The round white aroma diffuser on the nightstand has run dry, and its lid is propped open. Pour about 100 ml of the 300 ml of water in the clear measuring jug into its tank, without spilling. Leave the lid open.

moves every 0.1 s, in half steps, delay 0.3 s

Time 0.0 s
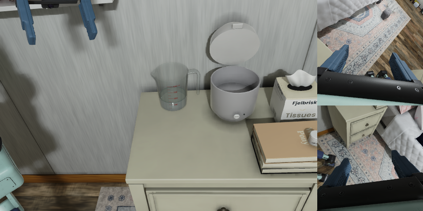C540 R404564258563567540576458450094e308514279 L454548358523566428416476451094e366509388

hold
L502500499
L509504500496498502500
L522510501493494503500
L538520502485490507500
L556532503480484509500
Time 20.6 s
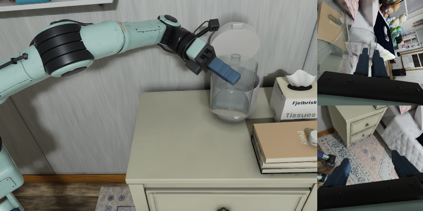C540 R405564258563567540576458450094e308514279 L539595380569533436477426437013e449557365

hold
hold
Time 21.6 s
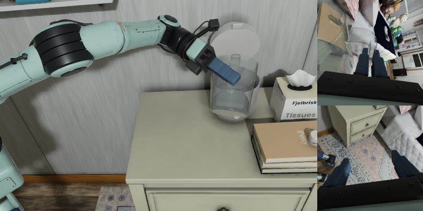C540 R405564258563567540576458450094e308514279 L538596380569534437476428435013e449556363

L447524504543482489500e466472414
L440526514543478489500e461474412
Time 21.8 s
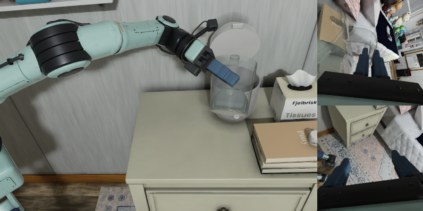C540 R405564258563567540576458450094e308514279 L537597379571536440475433430013e447554359

L437526526544474491500e463482418
L438528539543472494500e465492423
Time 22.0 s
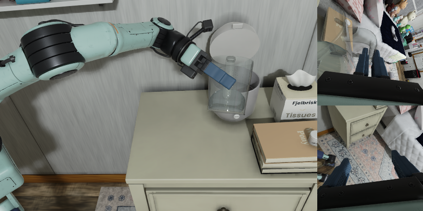C540 R405564258563567540576458450094e308514279 L534599379575540447477442422013e445552352

L443532554542468496500e473506431
L451536566540466497500e482522440
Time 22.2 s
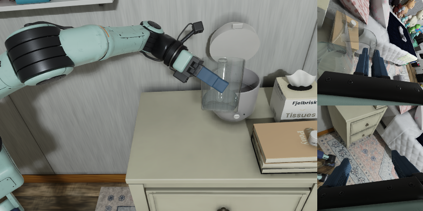C540 R405564258563567540576458450094e308514279 L529601380579544457480452415013e442550346

L459538580539464498500e494536452
L468542589538462501500e502546462
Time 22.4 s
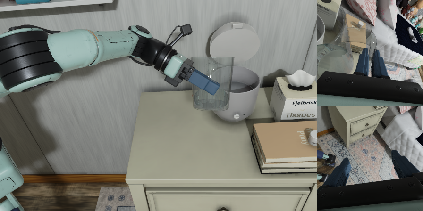C540 R405564258563567540576458450094e308514279 L524603383583547469486463408013e439550340

L478544598534460502500e511554471
L486548601530458504500e516560477
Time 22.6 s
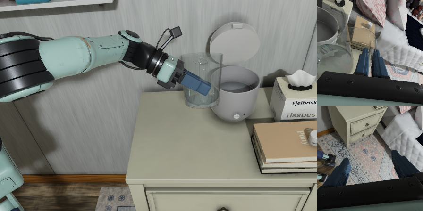C540 R405564258563567540576458450094e308514279 L521606389585549482495473404013e438552336

L492550598527456506500e516564482
L495550592524454505500
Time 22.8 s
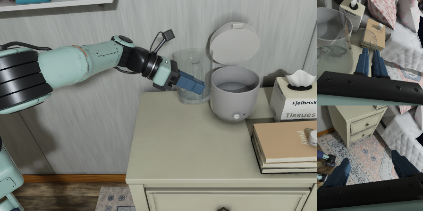C540 R405564258563567540576458450094e308514279 L518609396586550495505482402013e439556333

L500550583520452506500
L500552577519450507500
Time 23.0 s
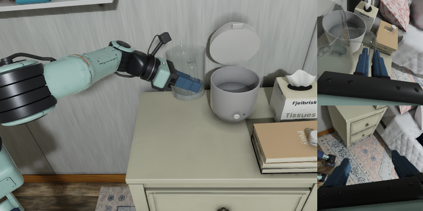C540 R405564258563567540576458450094e308514279 L517613404586551509516490402013e441561332

L502558572517450508500
L499568566514450507500
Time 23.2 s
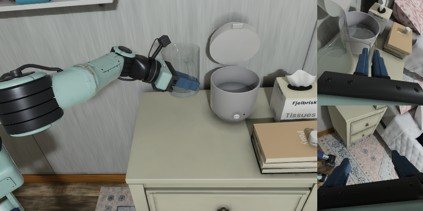C540 R405564258563567540576458450094e308514279 L517617411583551523529496404013e442566331

L498582560514454507500
L499592551511458506500
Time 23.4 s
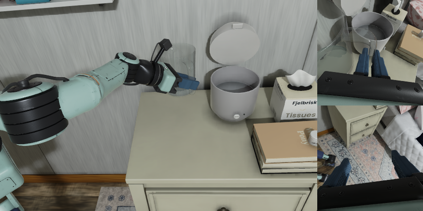C540 R405564258563567540576458450094e308514279 L517621417578551536541501409013e442570331

L498592538509468505500
L497582523504478505500e510566507
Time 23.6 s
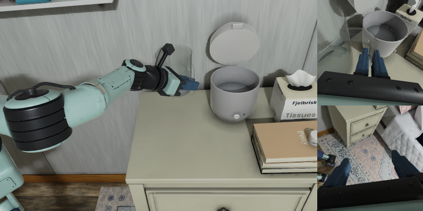C540 R405564258563567540576458450094e308514279 L517627422571551548553505415013e444574331

L497562512
L498544505
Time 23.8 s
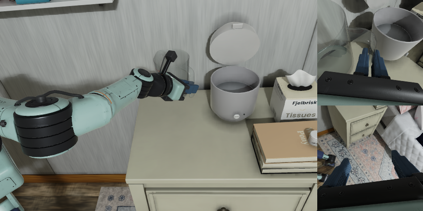C540 R405564258563567540576458450094e308514279 L517634426565551557562508422013e445580332

L498524501503498501500
L500512500503498501520
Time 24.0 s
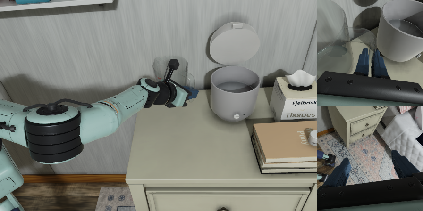C540 R405564258563567540576458450094e308515279 L517641428561551561567509426013e446585333

hold
L500504500501500502500
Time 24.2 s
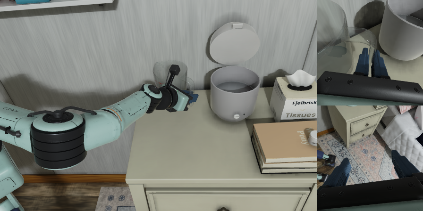C540 R405564258563567540576458450094e308515279 L517644429560551562568509427013e446587333

hold
L497500499
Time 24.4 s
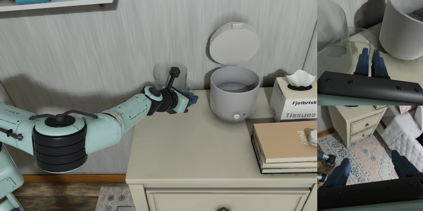C540 R405564258563567540576458450094e308515279 L517645429559551562568510427029e446588332

L492494493
L485486482
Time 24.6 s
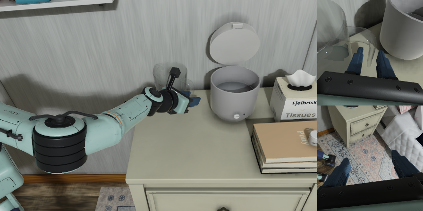C540 R405564258563567540576458450094e308515279 L517645429559551563568510427033e446588333

L473472468
L457456454
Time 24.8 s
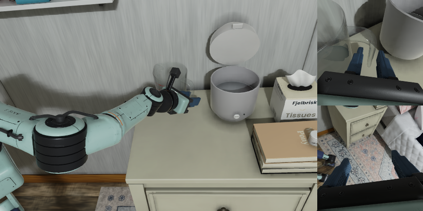C540 R405564258563567540576458450094e308515279 L517645429559551562568510427033e446588332

L447434445
L443416442
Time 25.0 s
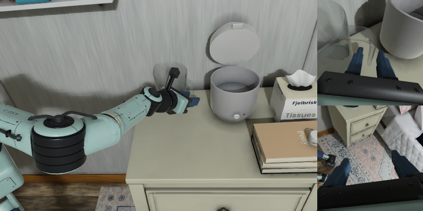C540 R405564258563567540576458450094e308515279 L516644427559551562568510427033e444586330

L452404452
L464404464500500500540
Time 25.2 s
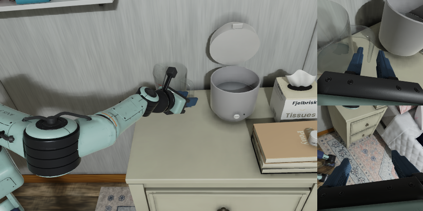C540 R405564258563567540576458450094e308515279 L512641424559551562568510427033e441582325

L477422478500500500540e465418485
L488442488500500500540e476440495
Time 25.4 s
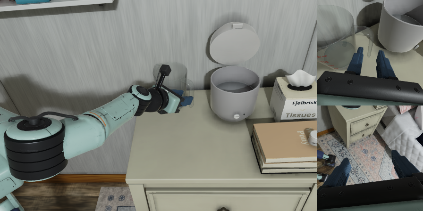C540 R405564258563567540576458450094e308515279 L508634419559551562568510427033e437575321

L495466494500500500521e487466499
Le494482501
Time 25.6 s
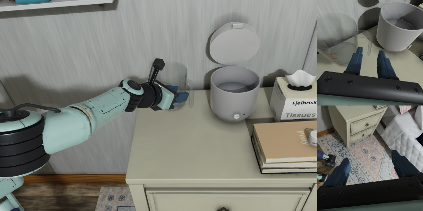C540 R405564258563567540576458450094e308515279 L505626416560551562568510427065e434567320

hold
hold
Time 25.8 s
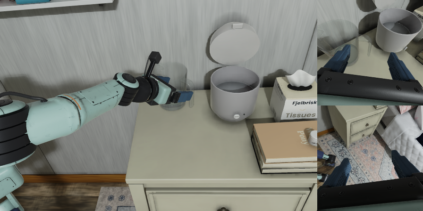C540 R404564258563567540576458450094e308514279 L504622415560551562568510427094e432564319

hold
hold
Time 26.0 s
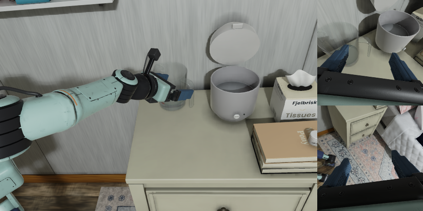C540 R404564258563567540576458450094e308514279 L504620415560551562568510427094e432563319

hold
hold
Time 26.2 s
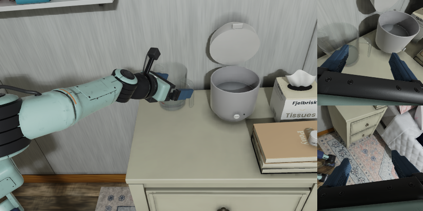C540 R405564258563567540576458450094e308514279 L504620415560551562568510427094e432563319

hold
hold
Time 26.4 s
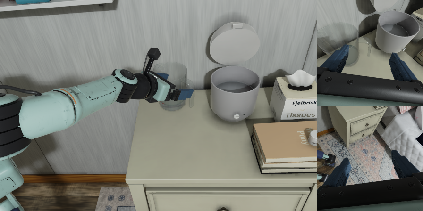C540 R405564258563567540576458450094e308514279 L504620415560551562568510427094e432563319

hold
hold
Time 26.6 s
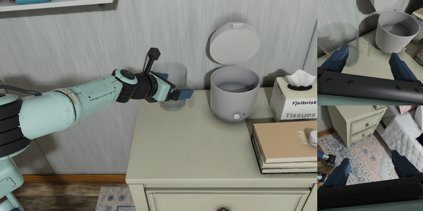C540 R405564258563567540576458450094e308514279 L504620415560551562568510427094e432563319

hold
hold
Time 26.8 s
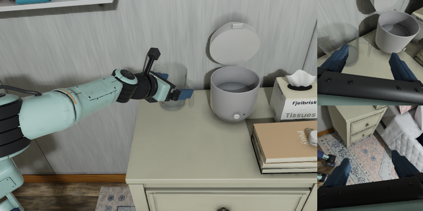C540 R405564258563567540576458450094e308514279 L504620415560551562568510427094e432563319

hold
hold
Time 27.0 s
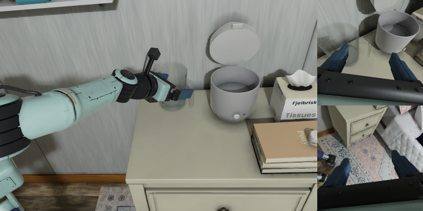C540 R405564258563567540576458450094e308514279 L504620415560551562568510427094e432563319

hold
hold
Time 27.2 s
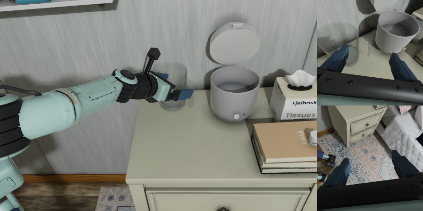C540 R405564258563567540576458450094e308514279 L504620415560551562568510427094e432563319

hold
hold
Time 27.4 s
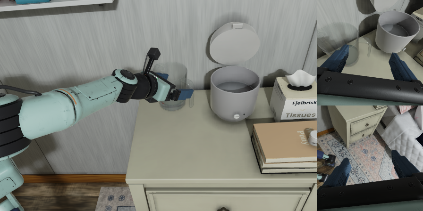C540 R405564258563567540576458450094e308514279 L504620415560551562568510427094e432563319

done
